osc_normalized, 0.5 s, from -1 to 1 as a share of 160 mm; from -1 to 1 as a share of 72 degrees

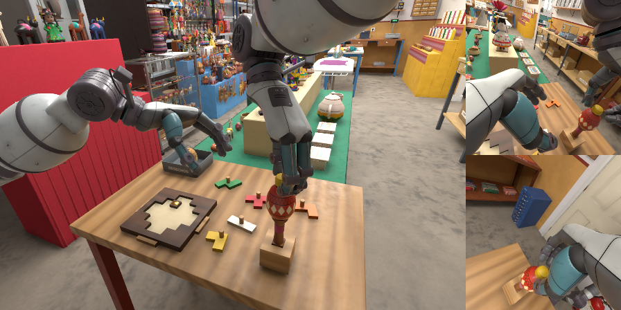R 652 -234 222, 0 2 -100, -79 -62 -1, 39, tips 22 28 153, 34 87 154, 9 88 155. L 666 -60 220, -6 -70 -71, -100 8 0, 78, tips 22 -8 154, 34 -107 155, 9 -107 155. Base. Camera 275 -347 470, 77 45 -46, 48 -87 -4

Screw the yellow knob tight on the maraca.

[0.008, 0.006, 0.001, -0.003, -0.001, 0.786, 0.34, 0.000, 0.000, 0.000, 0.000, 0.000, 0.000, 0.000, 0.000, 0.000, 0.000, 0.000, 0.000, 0.000, 0.000, 0.000, -0.32, 0.000, 0.000, 0.000, 0.000, 0.000, 0.000, 0.000, 0.000, 0.000, 0.000, 0.000, 0.000]
